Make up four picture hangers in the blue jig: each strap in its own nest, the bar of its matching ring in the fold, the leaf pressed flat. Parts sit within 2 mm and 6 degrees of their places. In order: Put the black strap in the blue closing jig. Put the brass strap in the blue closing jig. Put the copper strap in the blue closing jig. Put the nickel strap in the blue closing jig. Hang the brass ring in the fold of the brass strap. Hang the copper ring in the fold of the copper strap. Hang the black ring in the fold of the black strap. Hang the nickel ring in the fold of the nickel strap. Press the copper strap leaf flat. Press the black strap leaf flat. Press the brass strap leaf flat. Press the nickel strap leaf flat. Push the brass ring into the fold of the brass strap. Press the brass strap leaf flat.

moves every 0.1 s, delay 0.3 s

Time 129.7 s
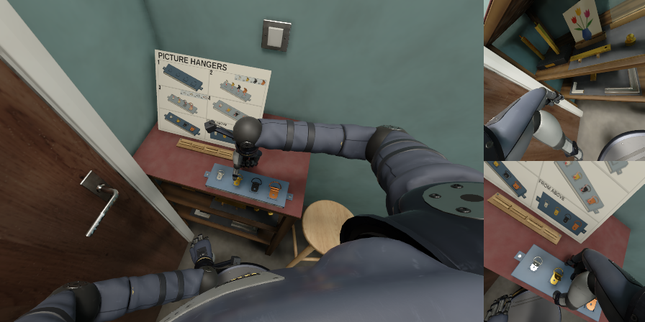C557 R496651339478589461528544585036t515518624i515595627m507544574r491540566l478539559e580596323 L467724288500600500536500407096t515512623i521394624m504394625r487393622l472396602e417623248 E479557

R500504499t500502500i500509498
R500505500
R500505500t500502500
Rt500502500
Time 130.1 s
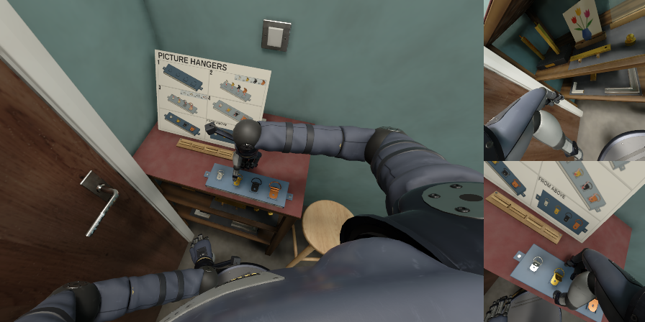C557 R496652339478590461528544586034t515519624i515593627m506544575r490540566l478539560e580596323 L467724288500600500536500407096t515512623i521394624m504394625r487393622l472396602e417623248 E479557

hold
Rt501505499i500492502m500500499r500500499l501500499
Rt500499500i500498500r501500500l501500500
Rt499500500i500498499
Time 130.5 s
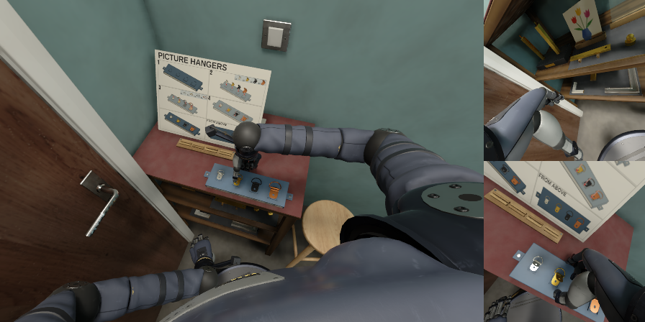C557 R496654339478590461528544586036t515521624i515601625m506544575r490540566l478539560e580597322 L467724288500600500536500407096t515512623i521394624m504394625r487393622l472396602e417623248 E479557

Rt499499501
hold
Rt500501500r499500500
Rt501503500
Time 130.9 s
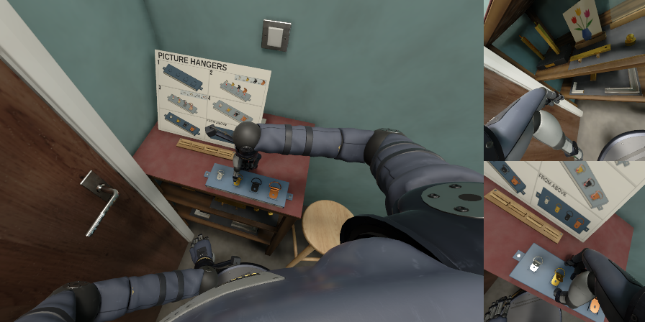C557 R496654339478590461528544586032t515522624i516594627m506544574r491540566l479539560e580597322 L467724288500600500536500407096t515512623i521394624m504394625r487393622l472396602e417623248 E479557

Ri500509498
Rt500503500
Rt500503500
Rt500503500
Rt500503500
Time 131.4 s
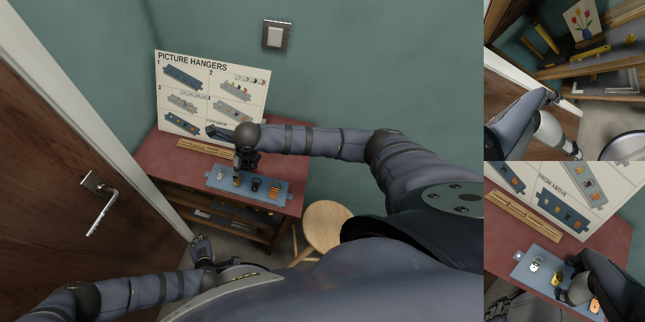C557 R496654339478590461528544586030t515525625i515597626m506544574r490540566l479539560e580597322 L467724288500600500536500407096t515512623i521394624m504394625r487393622l472396602e417623248 E479557

Rt500503500
Rt500503500
hold
Rt500502500
hold
Rt500502500
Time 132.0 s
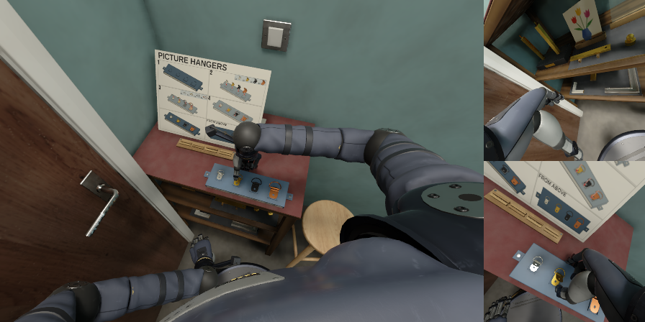C557 R496654339478590461528544586027t515531625i515601625m506544574r490540566l479539560e580597322 L467724288500600500536500407096t515512623i521394624m504394625r487393622l472396602e417623248 E479557

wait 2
Rt500503500
hold
Rt500503500
Rt500503500
Rt500503500
Rt500503500
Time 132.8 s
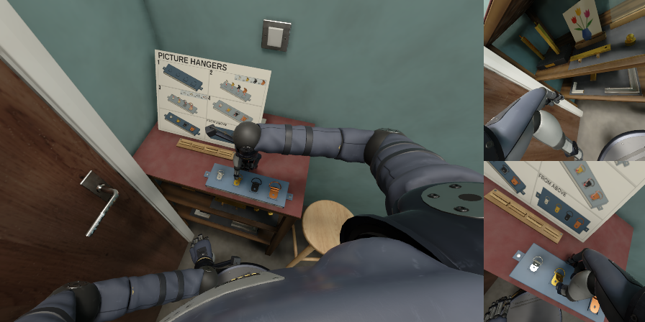C557 R496654339478590461528544586022t515535625i515601625m506544574r490540566l479539560e580597322 L467724288500600500536500407096t515512623i521394624m504394625r487393622l472396602e417623248 E479557

Rt500503500
Rt500503500
Rt500504500
Rt500507498i500495501l500500499
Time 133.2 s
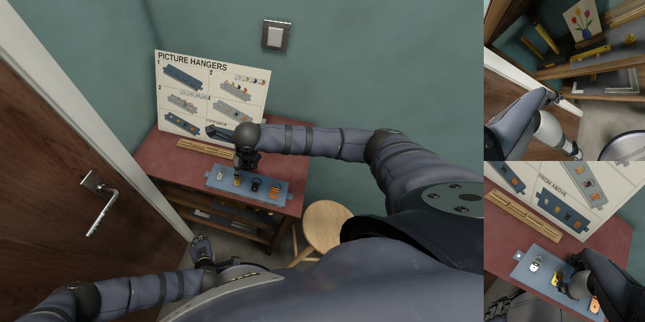C557 R496654339478590461528544586019t516539625i515601625m506544574r490540566l479539560e580597322 L467724288500600500536500407096t515512623i521394624m504394625r487393622l472396602e417623248 E479557

Rt501515494i500484503m500500497r500500497l500500498
Rt499500500i499498500m500500501r501500500l500500499
Rm500500501r500500501l500500501
Rt499493503
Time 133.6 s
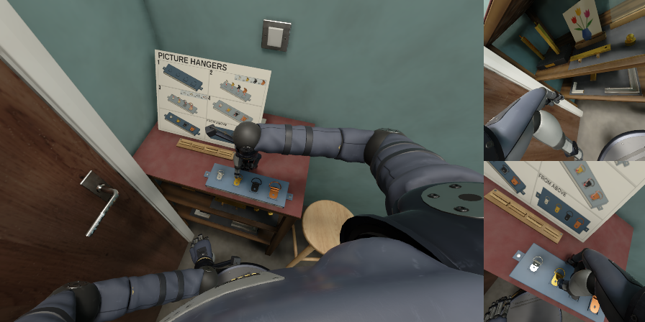C557 R496654339478590461528544586010t516545624i516596627m506544574r490540566l479539559e580597322 L467724288500600500536500407096t515512623i521394624m504394625r487393622l472396602e417623248 E479557

Ri500507498
Ri500505498
Ri500505498
Rt501506497i500501500r500500499l501500499
Rt502515493i500490501m500500497r500500497l501500497
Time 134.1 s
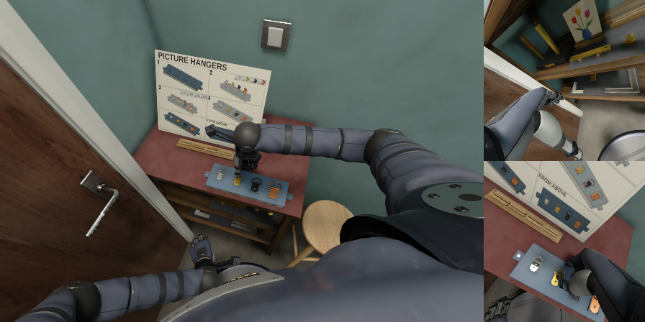C557 R496654339478590461528544586010t515543624i515593627m506544574r490540566l478539560e580597322 L467724288500600500536500407096t515512623i521394624m504394625r487393622l472396602e417623248 E479557

Rt503522489i501479501
Rt502516492m500500497r500500497l501500497
Rt498486506i500513497m500500503r500500502l500500502
Rt497475509i499504499r500500502l500500502
Rt498468507i500489497m500500502r500500502
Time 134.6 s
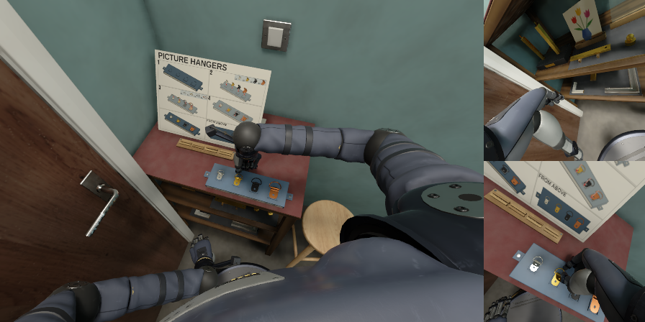C557 R496654339478590461528544586000t517560617i516578628m506544571r490540563l479539557e580597322 L467724288500600500536500407096t515512623i521394624m504394625r487393622l472396602e417623248 E479557

Rt500471502i500489498r500500501l500500501
Rt500473500i500504498
hold
hold
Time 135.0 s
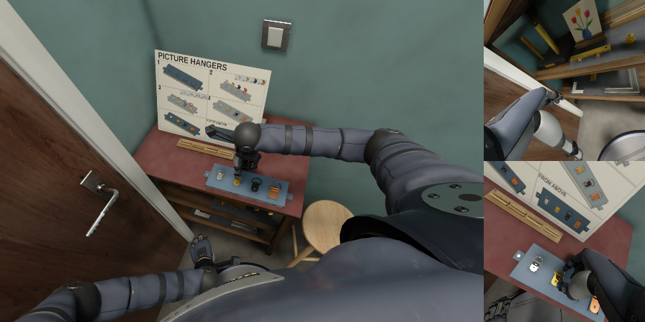C557 R496654339478590461528544586010t515534625i515573626m506544574r490540565l479539559e580597322 L467724288500600500536500407096t515512623i521394624m504394625r487393622l472396602e417623248 E479557

Ri500502500m500500501
hold
hold
hold
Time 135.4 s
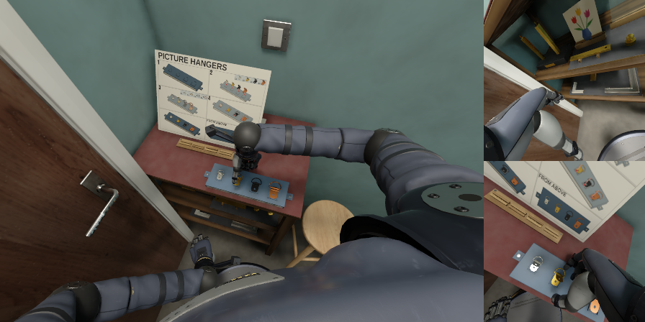C557 R496654339478590461528544586036t515512624i515582625m506544574r490540566l479539559e580597322 L467724288500600500536500407096t515512623i521394624m504394625r487393622l472396602e417623248 E479557

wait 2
Rt500508500i500492500
Rt500513500i500488500
Rt500512500i500488500
Rt500510500i500488500
Rt500509500i500489500
Rt500509500i500495500
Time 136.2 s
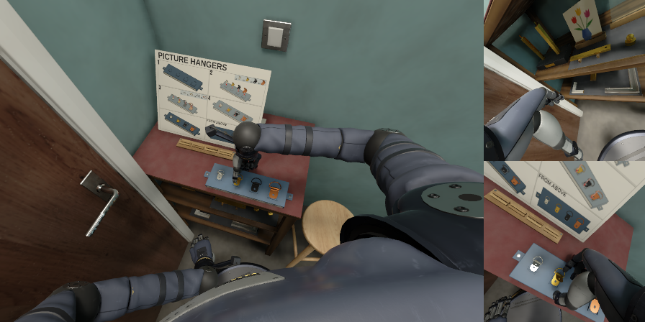C557 R496654339478590461528544586023t515521624i515573625m506544575r490540566l479539559e580597322 L467724288500600500536500407096t515512623i521394624m504394625r487393622l472396602e417623248 E479557

Rt500504500i500496500
Rt500499500i500499500
Rt500505498i501492498m500500499r500500499l500500499
Rt500502500i500499500r500501500l501500500
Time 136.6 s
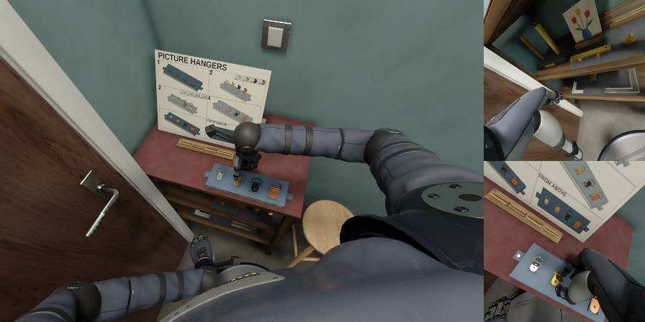C557 R496654339478590461528544586007t515532625i515562625m506544575r490540566l479539559e580597322 L467724288500600500536500407096t515512623i521394624m504394625r487393622l472396602e417623248 E479557

Rt501505499i501496499
Rt500499501i500501501r500500501l500500501
Rt500503501i500497501
Rm500500501
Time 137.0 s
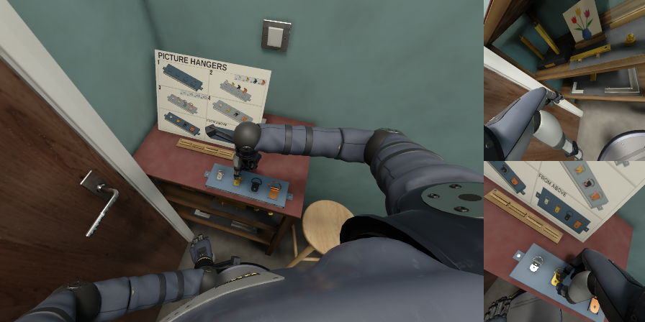C557 R496654339478590461528544586002t515534624i516558625m506544574r490540566l479539559e580597322 L467724288500600500536500407096t515512623i521394624m504394625r487393622l472396602e417623248 E479557

Rt500505500i501495500
Rt500506499i501494499
Rt500504499
Rt501512495i502488495m500500498r500500498l501500498
Rt502521491i504479490m500500497r500500497l501500497
